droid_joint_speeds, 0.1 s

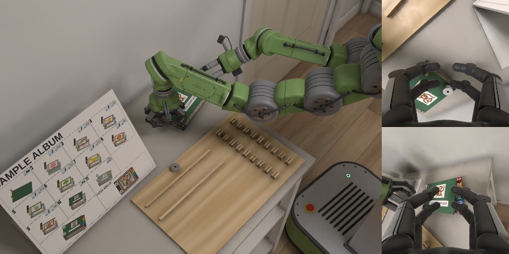R joints -46 37 10 58 29 -57 134, 577 384 97, 44 72 -54, 41 -69 -60, 22, tips 18 -19 147, 18 19 146, -18 20 147, -18 -19 146. L joints 41 49 4 60 62 -150 -98, 521 577 64, 0 0 -100, 49 87 0, 20, tips 18 19 130, 18 -17 129, -18 -17 129, -18 17 129. Torso joints 624. Base. Camera -231 1064 1236, 47 -37 -80, -63 -78 -1

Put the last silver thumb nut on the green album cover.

[0.00, 0.01, 0.00, -0.01, 0.00, 0.01, 0.00, 0.83, 0.000, 0.000, 0.000, 0.000, 0.000, 0.000, 0.000, 0.000, 0.000, 0.000, 0.000, 0.000, 0.20, -0.24, 0.26, 0.05, 0.21, -0.23, 0.73, 0.82, 0.000, 0.000, 0.000, 0.000, 0.000, 0.000, 0.000, 0.000, 0.000, 0.000, 0.000, 0.000, 0.000, 0.000, 0.000, 0.00]
